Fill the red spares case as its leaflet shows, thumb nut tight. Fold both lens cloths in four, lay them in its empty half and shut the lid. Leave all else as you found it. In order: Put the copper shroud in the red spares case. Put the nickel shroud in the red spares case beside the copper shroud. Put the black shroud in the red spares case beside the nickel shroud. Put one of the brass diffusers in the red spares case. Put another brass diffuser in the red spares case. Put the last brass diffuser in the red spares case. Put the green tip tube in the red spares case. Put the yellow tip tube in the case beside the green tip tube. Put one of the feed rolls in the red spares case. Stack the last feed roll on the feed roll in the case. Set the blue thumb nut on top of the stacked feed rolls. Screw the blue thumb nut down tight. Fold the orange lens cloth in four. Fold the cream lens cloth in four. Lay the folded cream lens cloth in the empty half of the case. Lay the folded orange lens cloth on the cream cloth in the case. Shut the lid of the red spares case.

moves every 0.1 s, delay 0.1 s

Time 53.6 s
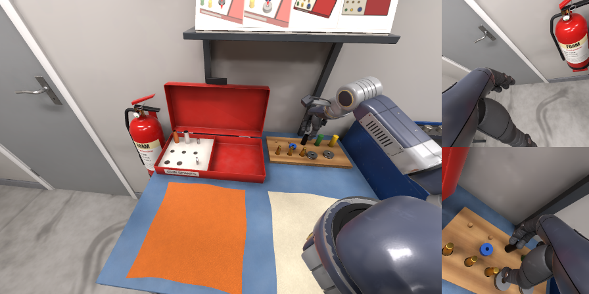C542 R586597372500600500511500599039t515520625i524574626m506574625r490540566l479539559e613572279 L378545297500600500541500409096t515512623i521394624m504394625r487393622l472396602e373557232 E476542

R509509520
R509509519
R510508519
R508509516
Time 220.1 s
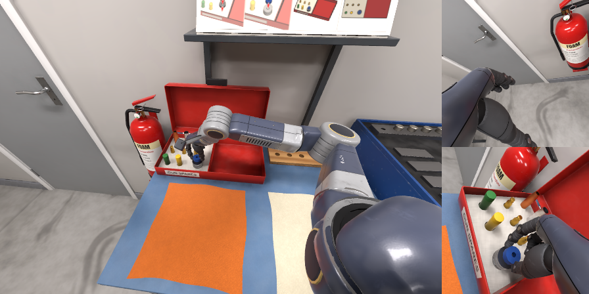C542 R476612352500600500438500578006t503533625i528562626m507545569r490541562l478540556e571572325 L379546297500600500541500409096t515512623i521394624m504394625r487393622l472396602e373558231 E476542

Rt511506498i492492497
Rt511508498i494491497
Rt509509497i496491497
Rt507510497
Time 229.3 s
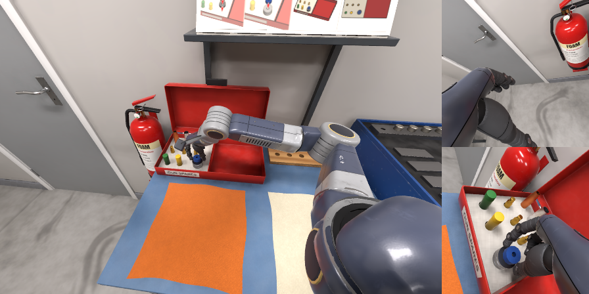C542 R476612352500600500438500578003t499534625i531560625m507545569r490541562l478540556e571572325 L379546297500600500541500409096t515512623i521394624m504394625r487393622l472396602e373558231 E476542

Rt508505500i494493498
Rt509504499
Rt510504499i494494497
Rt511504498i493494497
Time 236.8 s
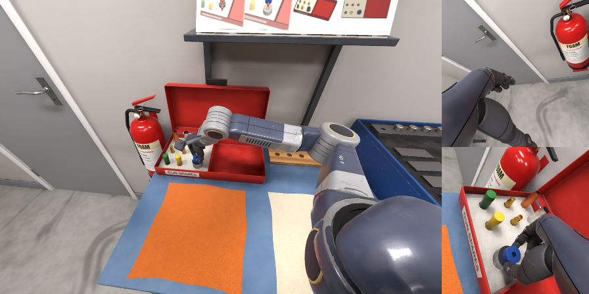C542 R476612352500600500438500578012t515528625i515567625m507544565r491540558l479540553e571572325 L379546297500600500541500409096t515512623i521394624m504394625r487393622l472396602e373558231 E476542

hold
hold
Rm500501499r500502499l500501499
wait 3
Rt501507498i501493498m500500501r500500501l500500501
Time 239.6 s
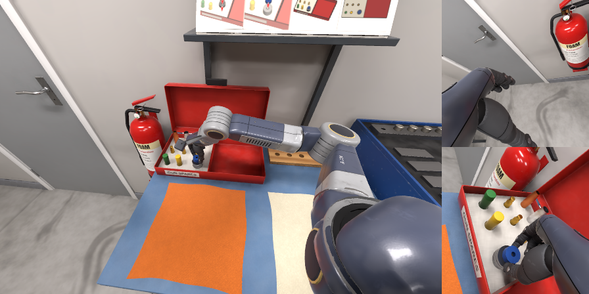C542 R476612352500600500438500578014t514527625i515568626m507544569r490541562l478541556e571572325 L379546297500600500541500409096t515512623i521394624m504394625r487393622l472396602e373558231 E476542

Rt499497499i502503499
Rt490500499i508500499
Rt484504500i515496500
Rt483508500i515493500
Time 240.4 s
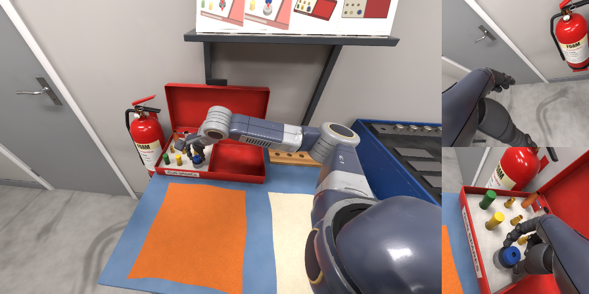C542 R476612352500600500438500578004t499534625i531561625m507544569r490541562l478541556e571572325 L379546297500600500541500409096t515512623i521394624m504394625r487393622l472396602e373558231 E476542

Rt509506500i494493498
Rt509505500
Rt510505499i494493498
Rt511506498i493493497
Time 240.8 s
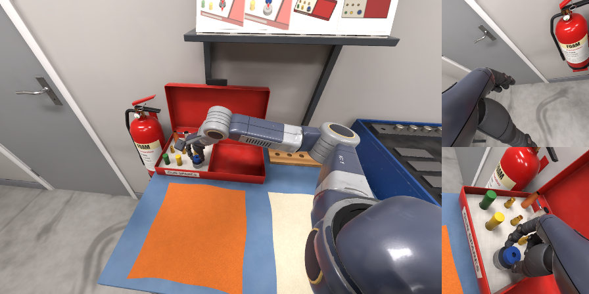C542 R476612352500600500438500578006t502533625i528563626m507544569r490541562l478541556e571572325 L379546297500600500541500409096t515512623i521394624m504394625r487393622l472396602e373558231 E476542

R501500499t511507498i492494497
Rt512508498i493493497
Rt511509497i494492497
Rt510510497i495491498
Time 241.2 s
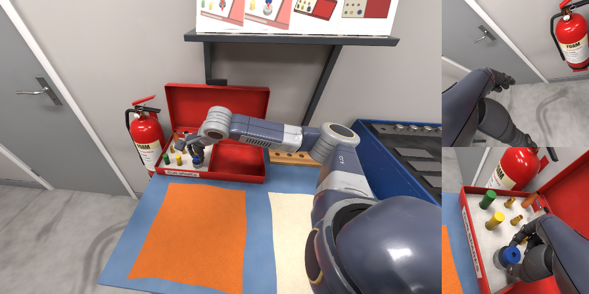C542 R476612352500600500438500578011t511529625i519567626m507544569r490541562l478541556e571572325 L379546297500600500541500409096t515512623i521394624m504394625r487393622l472396602e373558231 E476542

hold
Rt503498500i498502500
Rt502495500i499505500
Rt500495500i500504500
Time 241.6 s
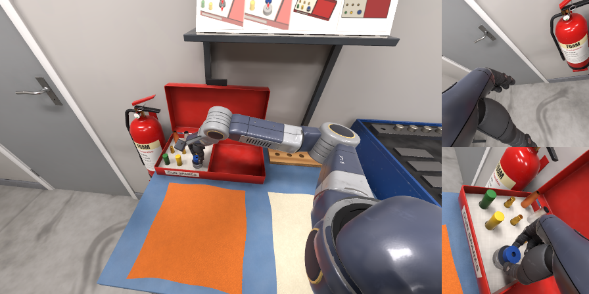C542 R476612352500600500438500578014t515527625i515568626m507544569r490541562l478541556e571572325 L379546297500600500541500409096t515512623i521394624m504394625r487393622l472396602e373558231 E476542

Rt494498500i506502500
Rt486502500i513497500
Rt483507500i516493500
Rt488509499i512492499
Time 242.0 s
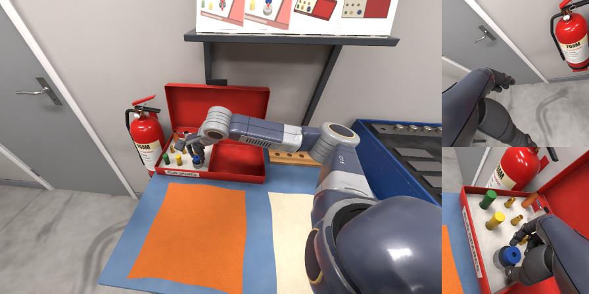C542 R476612352500600500438500578017t506525625i524570626m507544569r490541562l478541556e571572325 L379546297500600500541500409096t515512623i521394624m504394625r487393622l472396602e373558231 E476542

Rt497510499i504492499
Rt505511499i497491498
Rt508510499i494490498
Rt509506500
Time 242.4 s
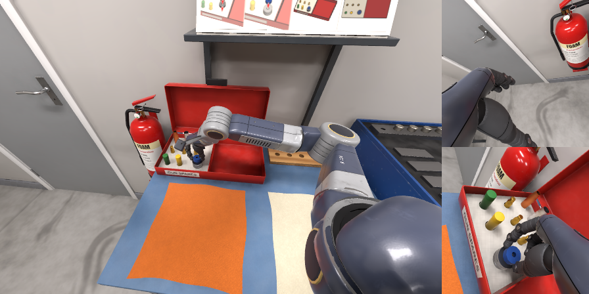C542 R476612352500600500438500578002t500535625i530560625m507544569r490541562l478541556e571572325 L379546297500600500541500409096t515512623i521394624m504394625r487393622l472396602e373558231 E476542

Ri495494498
Rt509504500i494494498
Rt510505499i493495498
Rt512505498i493495497
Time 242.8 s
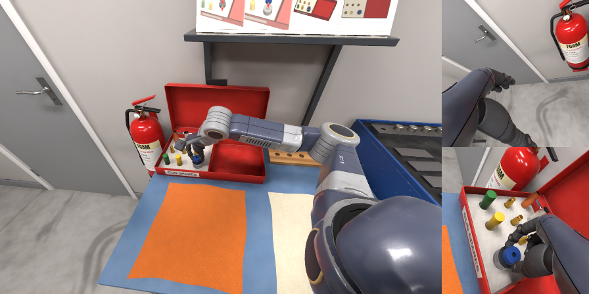C542 R476612352500600500438500578005t503533625i526562626m507544569r490541562l478541556e571572325 L379546297500600500541500409096t515512623i521394624m504394625r487393622l472396602e373558231 E476542

Rt513506498i493494498
Rt513507498i493493498
Rt512508498i494492498
Rt511510498
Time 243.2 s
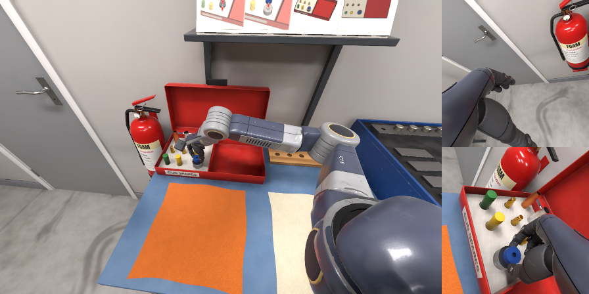C542 R476612352500600500437500578011t509529625i518566626m507544569r490541562l478541556e571572325 L379546297500600500541500409096t515512623i521394624m504394625r487393622l472396602e373558231 E476542

Rt508499500i497501500
Rt507496500i498504500
Rt505495500i498505500
Rt497497500i502503500
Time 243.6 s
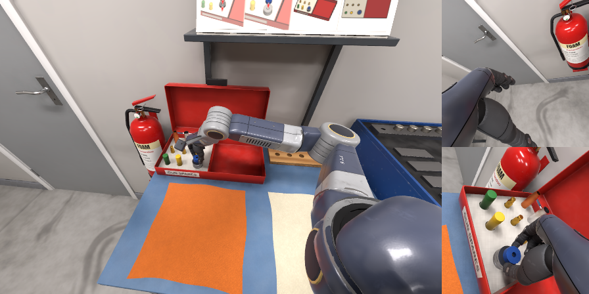C542 R476612352500600500437500578016t516526625i515569626m507544569r490541562l478541556e571572325 L379546297500600500541500409096t515512623i521394624m504394625r487393622l472396602e373558231 E476542

Rt489500500i510500500
Rt483505500i515495500
Rt485508499i515492499
Rt492509499i507492499
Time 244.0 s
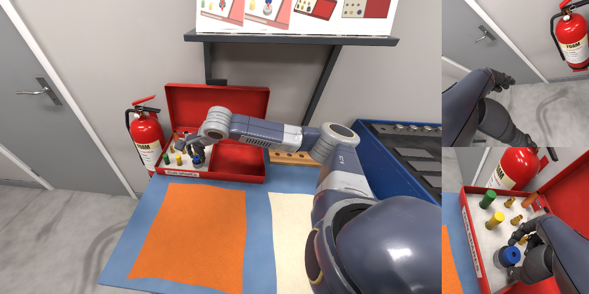C542 R476612352500600500438500578012t500528625i530567626m507544569r490541562l478541556e571572325 L379546297500600500541500409096t515512623i521394624m504394625r487393622l472396602e373558231 E476542

Rt501510500i499491499
Rt507511500i494490498
Rt510507500
Ri495493498
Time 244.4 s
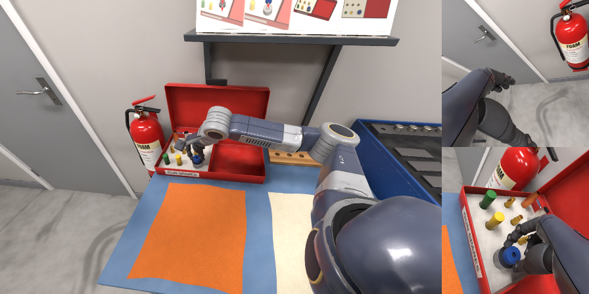C542 R476612352500600500438500578002t500535625i530561625m507544569r490541562l478541556e571572325 L379546297500600500541500409096t515512623i521394624m504394625r487393622l472396602e373558231 E476542

Rt509505500i495494498
Rt510505499i494494498
Rt512505499i493494498
Rt514505498i492494497
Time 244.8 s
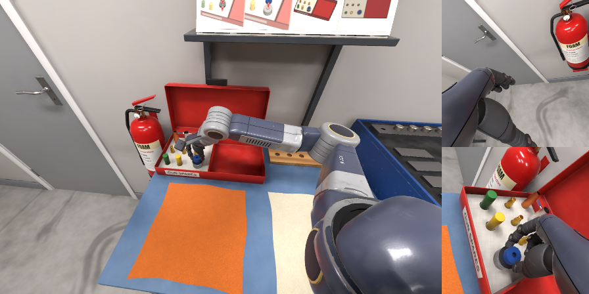C542 R476612352500600500437500578005t501534624i526563626m507544569r490541562l478541556e571572325 L379546297500600500541500409096t515512623i521394624m504394625r487393622l472396602e373558231 E476542

Rt515505498i492494497
Rt515507498i493493497
Rt515508499i495492498
Rt512508499i497492498
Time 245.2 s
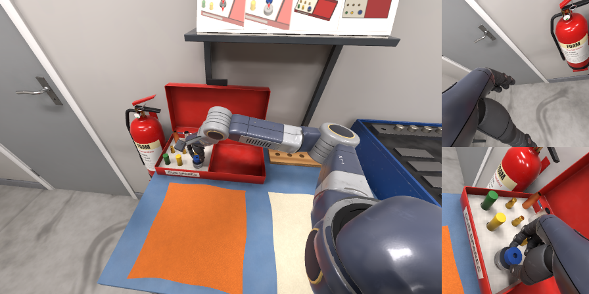C542 R476612352500600500437500578010t504530624i518565625m507544569r490541562l478541556e571572325 L379547297500600500541500409096t515512623i521394624m504394625r487393622l472396602e373558231 E476542

Rt512504500i498496499
Rt512498501i498502500
Rt509494500i499506500
Rt506495500i499505500
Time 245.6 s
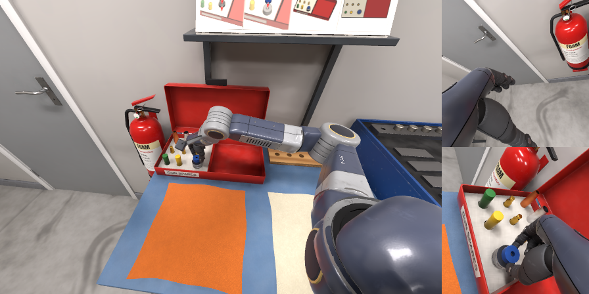C542 R476612352500600500438500578013t513528625i515568626m507544569r490541562l478541556e571572325 L379546297500600500541500409096t515512623i521394624m504394625r487393622l472396602e373558231 E476542

Rt502497500
Rt499499500
hold
Rt500501500
Rt499499500i500499500m500499503r500500502l500499501
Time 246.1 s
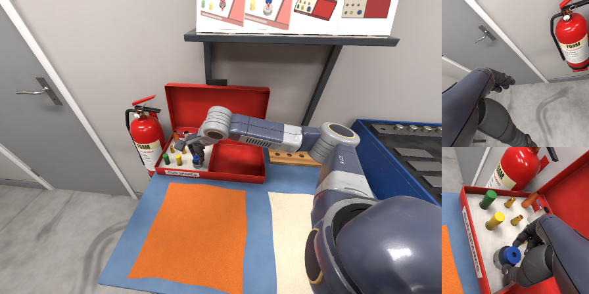C542 R476612352500600500438500578019t516524624i515572626m507544569r490541562l478541556e571572325 L379546297500600500541500409096t515512623i521394624m504394625r487393622l472396602e373558231 E476542

Rm499499504r500499503l500500502
Rr500499503
Rt499497500i500502500m500500502r500500502l501500501
R501500499m500500502r500500501l501498502
Rt500498500i500501500
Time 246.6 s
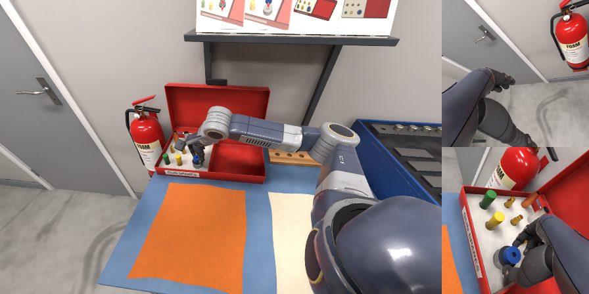C542 R476612352500600500438500578020t515523624i515572626m506543573r490540565l478541558e571572325 L379546297500600500541500409096t515512623i521394624m504394625r487393622l472396602e373558231 E476542

Rl500499501
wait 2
R500500500
hold
R501501499
hold
R501500499
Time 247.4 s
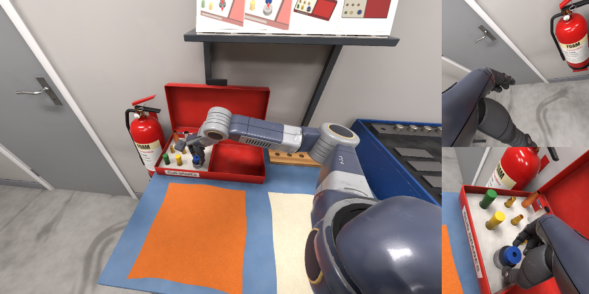C542 R476613352500600500438500578022t515521624i515573626m506543574r490540566l478539559e571572325 L379546297500600500541500409096t515512623i521394624m504394625r487393622l472396602e373558231 E476542

hold
R500500499
hold
R501501499
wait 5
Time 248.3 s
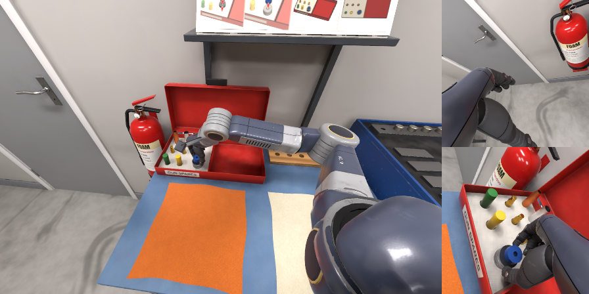C542 R476613352500600500438500578022t515521624i515573626m506543574r490540566l478539559e571572325 L379546297500600500541500409096t515512623i521394624m504394625r487393622l472396602e373558231 E476542

hold
R501498499
R501497499
R500497500
R500497500
hold
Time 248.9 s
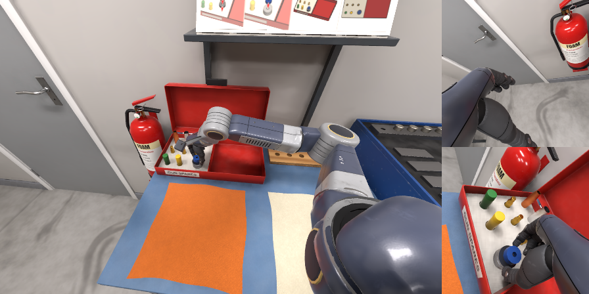C542 R476612352500600500438500578022t515521624i515573626m506543574r490540566l478539559e571572325 L379546297500600500541500409096t515512623i521394624m504394625r487393622l472396602e373558231 E476542

R501499499
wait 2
Rt500505500i500493500
hold
Rt500505500i500493500
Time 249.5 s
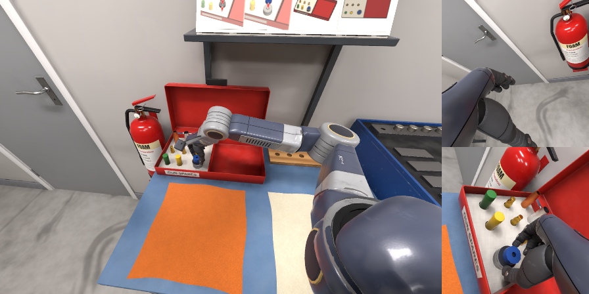C542 R476612352500600500438500578018t515523624i515570626m506543574r490540566l478539559e571572325 L379546297500600500541500409096t515512623i521394624m504394625r487393622l472396602e373558231 E476542

Rt500505500i500493500
Rt500504500i500498499
Rt500501500i501495499
Rt500506498i501491497m500501499r500500499
Rt501510497i502486496m500500497r500500497l501500497
Rt501513496i502484495
Rm500500497r500500497
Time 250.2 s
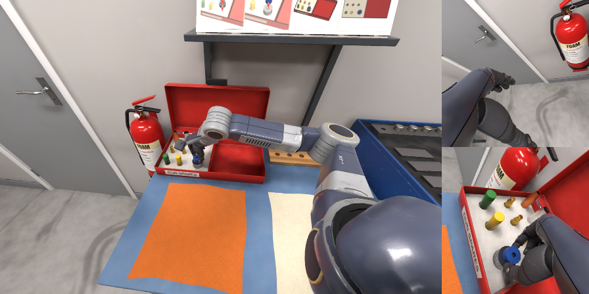C542 R476612352500600500438500578012t515527624i515566625m506544572r490540564l479539558e571572325 L379546297500600500541500409096t515512623i521394624m504394625r487393622l472396602e373558231 E476542

Rm500500497r500500497l501501497
Rm500500497
Rm500500497r500500497
Rm500500497r500500497l500500498
